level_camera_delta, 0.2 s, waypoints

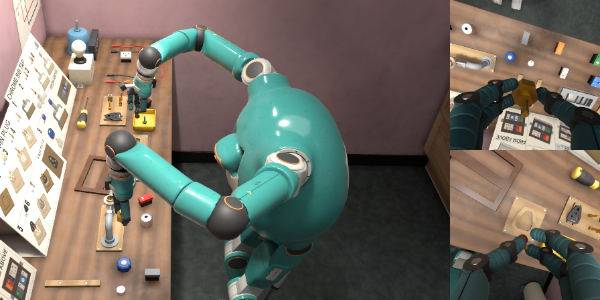R -211 1188 1540, -22 97 9, -48 -19 86, 1, tips 0 -7 145, 12 15 147, -12 7 146. L -171 1078 955, -1 100 0, 28 0 -96, 22, tips 0 22 145, 12 -17 146, -12 -18 146. Base. Camera 1381, 6 66 75, 100 -8 0

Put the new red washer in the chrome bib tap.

R492500447500488500499t500506498i500500500m500491496 L500500500500501500486t500482493i500513495m500517493 B500500500
